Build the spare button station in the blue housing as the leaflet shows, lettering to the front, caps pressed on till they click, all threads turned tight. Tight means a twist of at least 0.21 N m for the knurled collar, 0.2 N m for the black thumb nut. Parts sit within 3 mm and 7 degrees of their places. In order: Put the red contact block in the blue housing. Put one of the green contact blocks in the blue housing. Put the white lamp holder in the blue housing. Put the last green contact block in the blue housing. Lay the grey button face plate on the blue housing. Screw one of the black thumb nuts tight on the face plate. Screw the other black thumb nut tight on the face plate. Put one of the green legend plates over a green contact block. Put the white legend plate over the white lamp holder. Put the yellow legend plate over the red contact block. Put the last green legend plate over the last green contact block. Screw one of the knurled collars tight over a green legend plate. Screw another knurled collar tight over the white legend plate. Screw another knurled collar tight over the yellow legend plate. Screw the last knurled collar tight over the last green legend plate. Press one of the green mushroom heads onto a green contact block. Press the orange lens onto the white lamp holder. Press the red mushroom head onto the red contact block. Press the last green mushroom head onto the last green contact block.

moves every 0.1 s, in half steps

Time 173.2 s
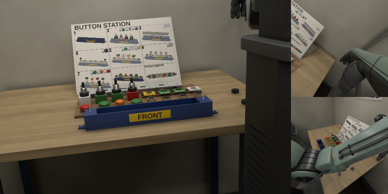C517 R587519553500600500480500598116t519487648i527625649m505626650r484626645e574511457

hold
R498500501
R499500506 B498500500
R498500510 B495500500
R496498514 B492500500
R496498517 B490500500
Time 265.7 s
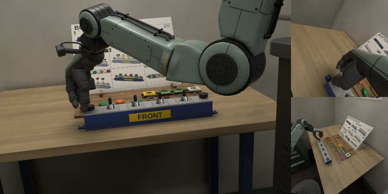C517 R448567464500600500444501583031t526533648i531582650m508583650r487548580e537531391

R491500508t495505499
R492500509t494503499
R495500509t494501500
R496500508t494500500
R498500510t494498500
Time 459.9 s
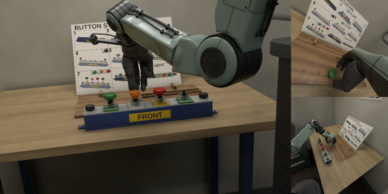C517 R486568495501600499527501596042t520526649i531587650m509587650r487548579e537530399

R498516501
hold
R502504496
R500502497
hold
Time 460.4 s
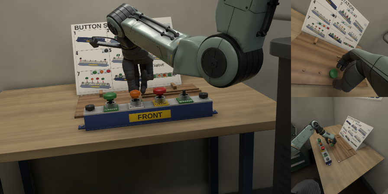C517 R486569495500600500527500596042t520526649i531587650m509587650r487548579e538530399

R499504498
R496516508
R494530515t500502500i500499500m500498500
R495538512t500505500i500496500m500495500
R497536505m500495500
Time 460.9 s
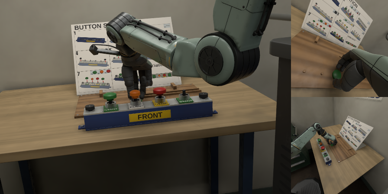C517 R485576498500600500527500596036t520529649i531584650m509583650r487548579e536529400

R500522500t500504500i500496500m500495500
R502508496t499500500i500496500m500495500
Rt500499500i500496500m499500500
Ri500496500m500500499
Ri500496500
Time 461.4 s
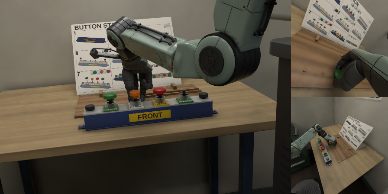C517 R485578498500600500527500596033t520529649i531579650m508581650r487548579e537529400

Rt501512498i499496499m500493498r500500499
R500500497t502523494i498492497m499488496r500500497
R500488497t503530491i498488496m499486495r500500496
R502472496t501522493i499491497m500489496r500500496
R509452492t501521494m500489496r500500497
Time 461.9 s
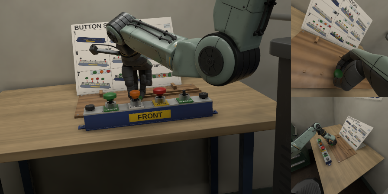C517 R485573498500600500527500596029t520532648i531578649m508580649r487548575e537529400

R519438485i499490497r500500497
R536434471t501523493m499488496r500501497
R553438457t502526492i498488497m499486495r500501497
R566452448t502529490i498487496m499485494r500501497
R574466445t502531490i498486496m500484494r500501497
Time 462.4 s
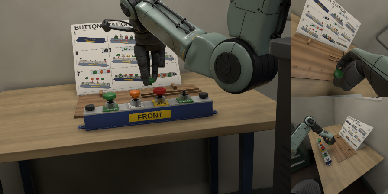C517 R498557488499600501527500596028t520532648i531578649m508580649r486549570e543532394

R578478441t502530490
R577486439r500501498
R577494439
R571502445
R552514460
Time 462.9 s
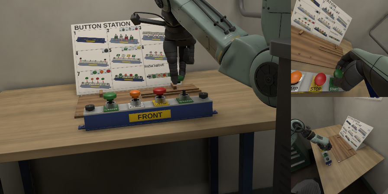C517 R518555474499600500527500596028t520532648i531578649m509580650r486551567e557534377

R531522475
R511520488t502527491i498488496m499485494r500501500
R502514496t501521494i498491497m499488496
hold
hold
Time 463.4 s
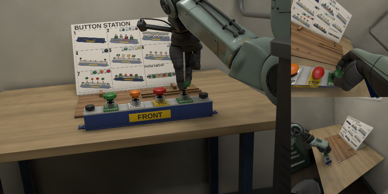C517 R521558472500600500527500596029t520532648i531578649m508580650r486552567e560534372

hold
R500502497
R500506497
R500508497
R500508497
R500510497
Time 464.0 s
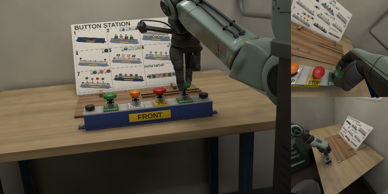C517 R521559472500600500527500596029t520532648i531578649m508580650r486552567e560534371

R500510497
R500512497t501522493i499490497m500487495
R500512497t501521494m500488495
R500508497
Rt501523494m499488496
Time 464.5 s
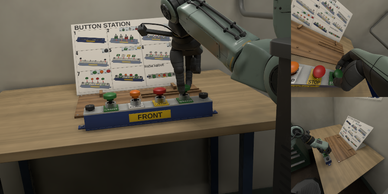C517 R521561472500600500527500596029t520531648i531578649m508579649r486552567e561534370

Rt501526492i498489497m499486495
Rt502529490i498487496m499485494
Rt502531490m499484494
R500510497
R500516497t502530490
R500522497
R500530497
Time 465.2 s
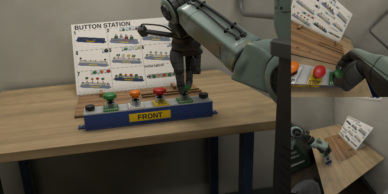C517 R521561472500600501527499596028t519532648i531578649m507579649r486552567e561534370

R500532497499500498500t503531490m500485495
hold
hold
R500522497
R500514497t502524493i498490497m500488496
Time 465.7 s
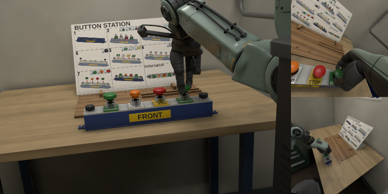C517 R521562472500600501527499596028t519532648i531578649m507579649r486552567e561534370

R500506497t501508498i499497499m500496499
R500500497t500499500i500501500m500500499
R499500496m500500499
R499500496m500501500
Rt500499500i500501500
R500500497t500497500i500502500m500502500
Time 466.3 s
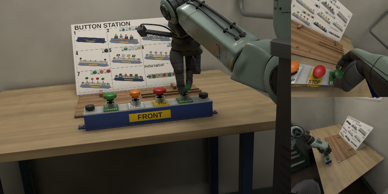C517 R521561472500600500527500596033t519530648i531580649m507582649r486552567e561534370

Rt500495500i500504500m500504500
Rt500497500
R500498497r500499503
R500480497i500502500r500499506
R500458497i500502501r500499506
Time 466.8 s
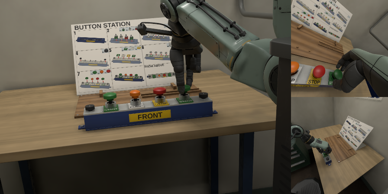C517 R521559472500600500527500596041t519526648i531584649m507586649r487551571e560534371

R502432499500496500500m501501501r500499507
R503416500500490500500r500499506
R507422502500480500500i500501500r500498505
R513438503500470500500
R515454503499466498500
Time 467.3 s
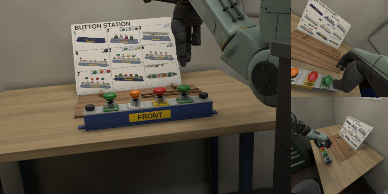C517 R523539473500600501512499599043t519526648i531587650m508587650r487548579e556534378

R515466506500466500500
R514476504500466500500
R514480504500466500500
R514484504500466500500
R514488504500468500500
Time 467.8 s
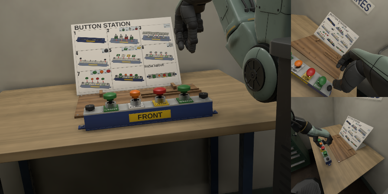C517 R526532474500600500479500598043t519526648i531587650m508587650r487548580e555534383

R513492503500472500500
R510494502500476500500
R506496501500484500500
R503500497500492500500
hold
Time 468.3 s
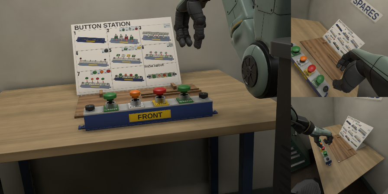C517 R528530476500600501461500592043t519526648i531587650m508587650r487548580e555534387

R500502497
hold
hold
hold
hold
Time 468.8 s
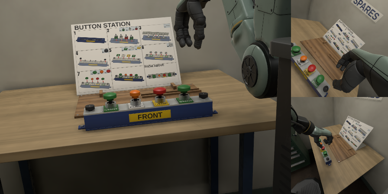C517 R528530476500600500461500592043t519526648i531587650m508587650r487548580e555534387

hold
hold
hold
hold
hold
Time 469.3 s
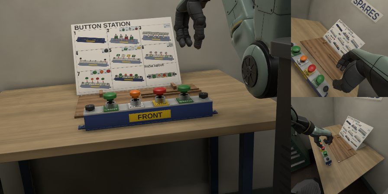C517 R528530475500600500461500592043t519526648i531587650m508587650r487548580e555534387

done
